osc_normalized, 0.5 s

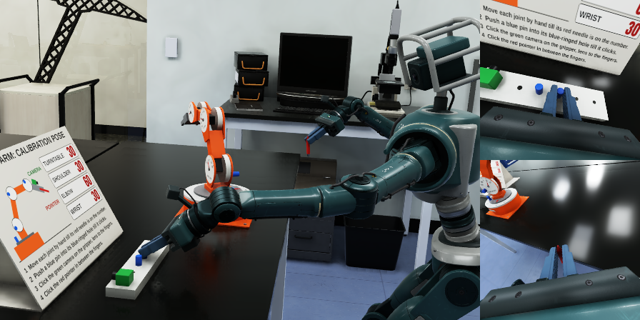R 469 -206 129, 57 58 -58, 71 -70 0, 11. L 551 748 40, 79 21 -57, 26 -97 -1, 12. Base. Camera -90 1782 546, 37 -90 -24, -92 -39 4

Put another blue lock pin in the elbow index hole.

[0.000, 0.000, 0.000, 0.000, 0.000, 0.000, 0.99, 0.015, -0.022, 0.205, 0.029, 0.002, -0.043, 0.99, 0.000, 0.000, 0.000]
